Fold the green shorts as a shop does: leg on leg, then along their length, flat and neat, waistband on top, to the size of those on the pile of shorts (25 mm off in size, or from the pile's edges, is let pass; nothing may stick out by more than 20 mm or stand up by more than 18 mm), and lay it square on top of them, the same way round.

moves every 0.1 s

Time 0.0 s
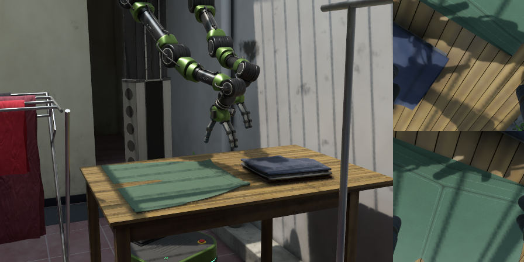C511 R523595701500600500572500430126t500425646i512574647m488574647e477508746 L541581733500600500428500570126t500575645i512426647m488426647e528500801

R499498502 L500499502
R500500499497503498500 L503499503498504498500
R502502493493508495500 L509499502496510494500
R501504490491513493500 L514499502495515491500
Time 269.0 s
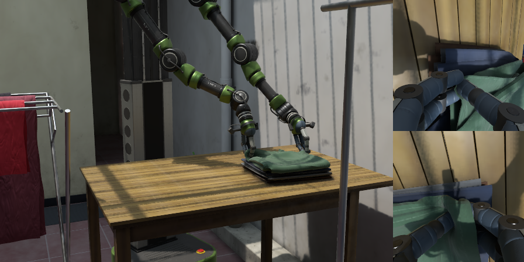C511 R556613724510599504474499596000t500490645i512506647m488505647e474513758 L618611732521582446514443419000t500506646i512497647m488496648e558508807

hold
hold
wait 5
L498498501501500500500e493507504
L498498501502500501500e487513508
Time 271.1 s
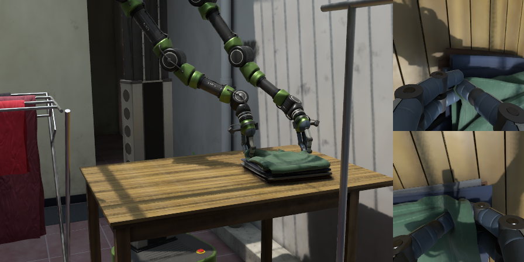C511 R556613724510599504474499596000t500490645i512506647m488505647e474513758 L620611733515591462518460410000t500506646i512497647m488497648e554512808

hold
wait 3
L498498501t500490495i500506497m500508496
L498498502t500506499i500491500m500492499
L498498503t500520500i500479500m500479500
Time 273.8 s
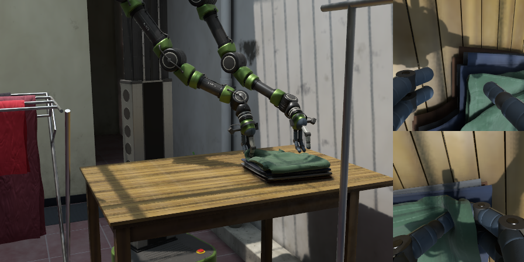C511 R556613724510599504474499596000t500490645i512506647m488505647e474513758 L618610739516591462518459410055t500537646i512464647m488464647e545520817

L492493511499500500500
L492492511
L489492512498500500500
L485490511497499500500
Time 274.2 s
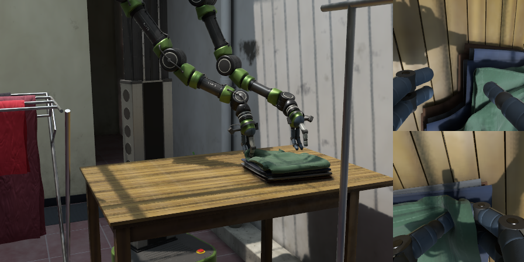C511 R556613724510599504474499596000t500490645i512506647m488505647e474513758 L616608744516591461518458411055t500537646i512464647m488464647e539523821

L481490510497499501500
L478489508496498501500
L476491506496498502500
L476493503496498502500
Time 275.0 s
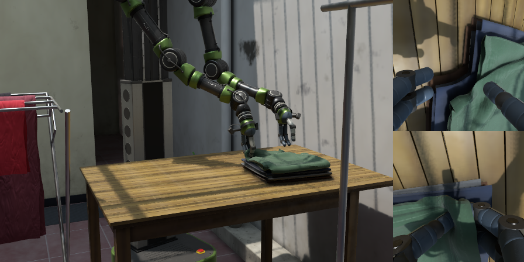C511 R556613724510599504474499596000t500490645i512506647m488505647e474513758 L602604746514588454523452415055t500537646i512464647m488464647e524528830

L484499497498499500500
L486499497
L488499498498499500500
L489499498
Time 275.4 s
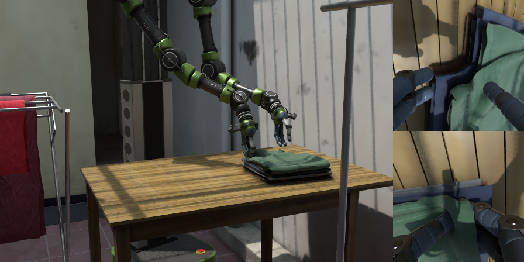C511 R556613724510599504474499596000t500490645i512506647m488505647e474513758 L598604745515587453524451416055t500537646i512464647m488464647e520529832

L490500498
L493499498
L495499499
hold
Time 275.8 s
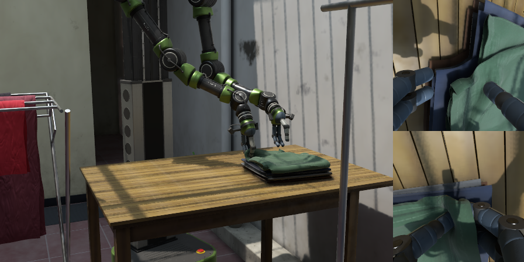C511 R556613724510599504474499596000t500490645i512506647m488505647e474513758 L595604745515587452524450417055t500537646i512464647m488464647e519529833

hold
hold
L497499499
L494499499499500500500
L490499498
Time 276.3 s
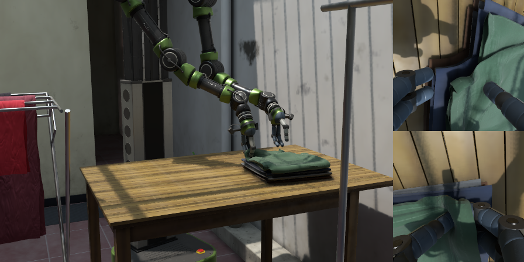C511 R556613724510599504474499596000t500490645i512506647m488505647e474513758 L595604744515586452524450417055t500537646i512464647m488464647e518529833

L487500497
L483500495498499500500
L481500494
L479500494497499501500
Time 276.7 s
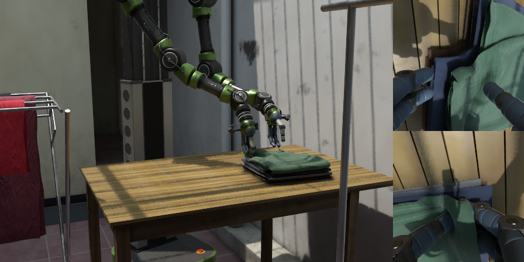C511 R556613724510599504474499596000t500490645i512506647m488505647e474513758 L590604743515586450525448418055t500537646i512464647m488464647e515530834

L478501494
L479501494497499500500
L480502494
L482503495498500499500
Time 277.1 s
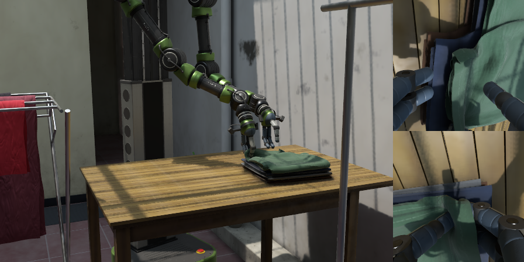C511 R556613724510599504474499596000t500490645i512506647m488505647e474513758 L584604741515584449526446420055t500537646i512464647m488464647e512530837

L484504495498500499500
L487505495498500499500
L489507494498500500500
L491507494498500500500
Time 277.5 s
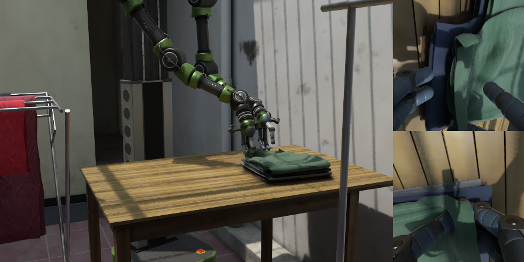C511 R556613724510599504474499596000t500490645i512506647m488505647e474513758 L579606739515583446525444421055t500537646i512464647m488464647e511530837

L493507494
L495507495499500499500
L497506495499500499500
L498505497
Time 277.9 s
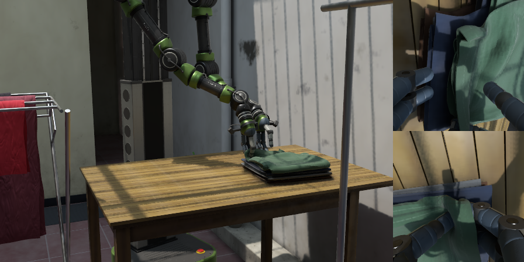C511 R556613724510599504474499596000t500490645i512506647m488505647e474513758 L577609737516582445525443422055t500537646i512464647m488464647e512530836

L498503498
hold
hold
L499499500
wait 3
L499500499t500496500i500504500m500504500
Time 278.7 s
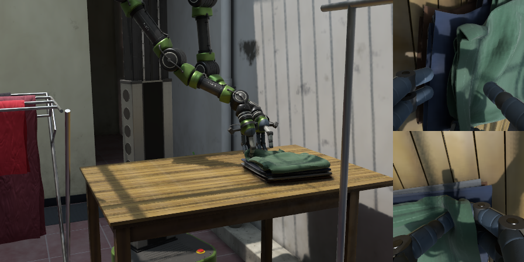C511 R556613724510599504474499596000t500490645i512506647m488505647e474513758 L577610736516582445525443422055t500537646i512464647m488464647e513530835

Lt500495500i500505500m500505500
L499501498t500495500i500505500m500505500
L499501498t500495500i500505500m500505500
L500501498t500494500i500505500m500505500
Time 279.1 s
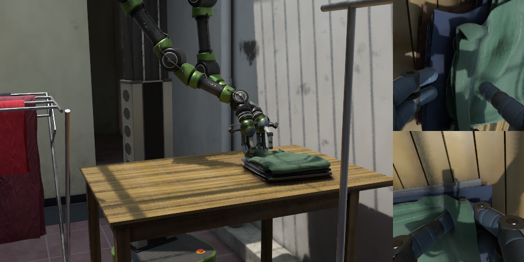C511 R556613724510599504474499596000t500490645i512506647m488505647e474513758 L577611736516582445525443422045t500531646i512469647m488470647e513530835

L500501498t500494500i500505500m500505500
L500501498t500494500i500505500m500505500
L499501498t500494500i500505500m500505500
L499501498t500494500i500505500m500505500
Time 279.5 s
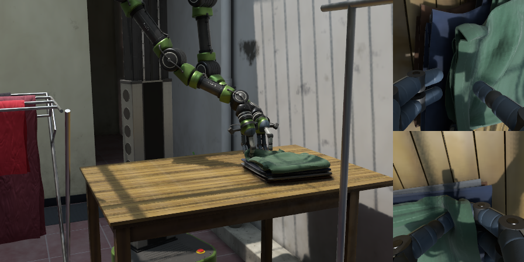C511 R556613724510599504474499596000t500490645i512506647m488505647e474513758 L577611735516582445525443422031t500524646i512475647m488476647e514530834

L499501498t500494500i500505500m500505500
L500501498t500494500i500505500m500505500
L500501499t500494500i500505500m500505500
L500501499t500494500i500506500m500505500
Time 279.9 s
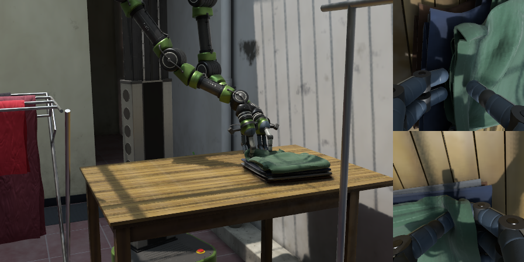C511 R556613724510599504474499596000t500490645i512506647m488505647e474513758 L577612734516582445525443422018t500517646i512481647m488481647e515530833

L499501499t500494500i500506500m500505500
L499501498t500494500i500506500m500505500
L499501498t500494500i500506500m500505500
L500501498t500494500i500506500m500505500
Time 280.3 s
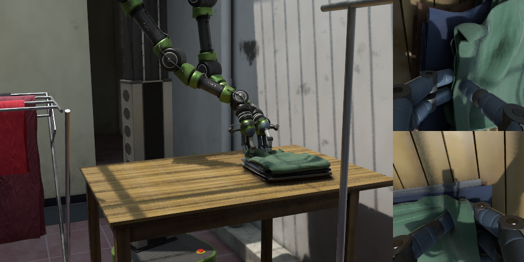C511 R556613724510599504474499596000t500490645i512506647m488505647e474513758 L577612734516582445525443422005t500510646i512488647m488487647e515530832

L500501498t500494500i500506500m500505500
L500501498t500493499i500506499m500506499
L499501498t500495499i500507499m500507499
L499502498t500497498i500508499m500507499
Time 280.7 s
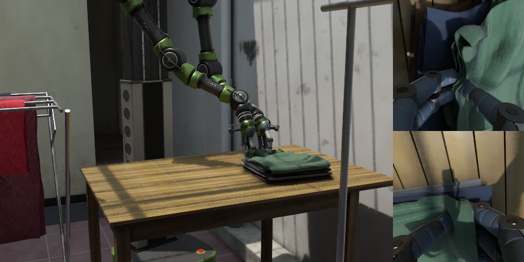C511 R556613724510599504474499596000t500490645i512506647m488505647e474513758 L578613733516582445525443422000t500507647i512490648m488489648e516529831

L499502498i500503499m500508499
L500502498t500491497i500506498m500505498
L500501498t500485493i500509495m500508495
Lt500479490i500514493m500513493
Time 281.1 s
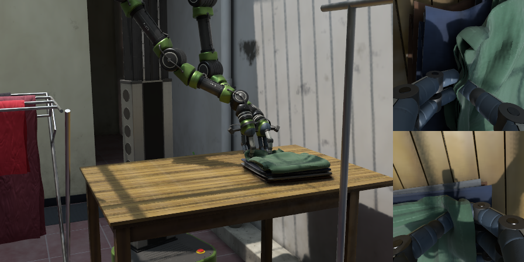C511 R556613724510599504474499596000t500490645i512506646m488505647e474513758 L578614733516582445525443422000t500508647i512492648m488491648e517529830

Lt500479489i500515493m500515493
hold
hold
R498500502t500512494i500491495m500489494
R498499503t500497499i500506499m500505498
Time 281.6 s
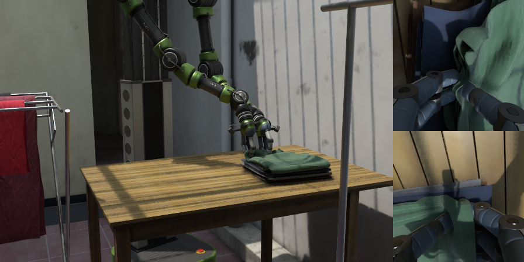C511 R556613724510599504474499596000t500490644i512507646m488506647e474513758 L578614732516582445525443422000t500507647i512492647m488491647e517529830

R497499504t500481501i500522500m500520499
R497499504t500475502i500523501m500525500
R497499504t500476501i500522500m500525500 L499500500m500514494
R498499504t500482500i500512500m500514500
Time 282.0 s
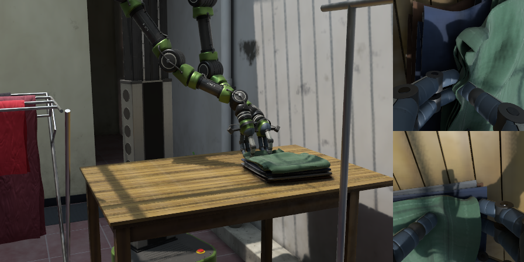C511 R555613725510599504474499596049t500465646i512531647m488531647e473514759 L578614732516582445525443422000t500507647i512492647m488491647e517529830

R498498504t500495500
R498498503t500501500
R498498503t500504500
R498498504
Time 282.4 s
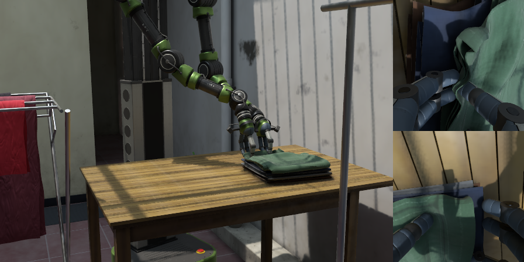C511 R555613726510599504474499596054t500463646i512534647m488534646e471515759 L578614732516582445525443422000t500507647i512492647m488491647e517529830

R498498504
R498499504
R497499504
R497499504
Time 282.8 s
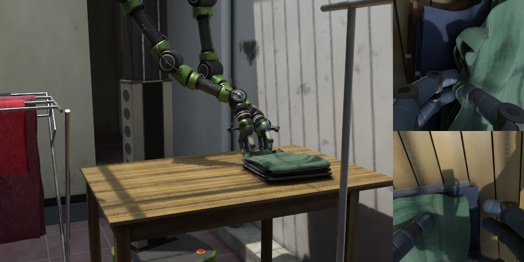C511 R555613728510599504474499596053t500464646i512534647m488534646e470516760 L578614732516582445525443422000t500507647i512492647m488491647e517529830

R497499504
R498498503
R498499503
R498499504
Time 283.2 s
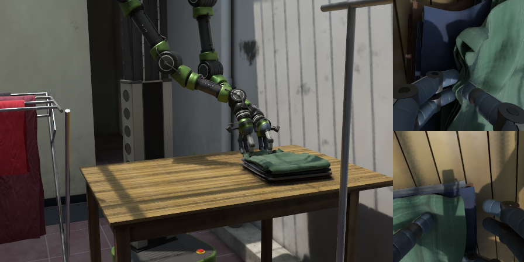C511 R554612729510599504474499596053t500464646i512534647m488534646e469516761 L578614732516582445525443422000t500507647i512492647m488491647e517529830

R498499504
R498498504
R498497502
R498495501
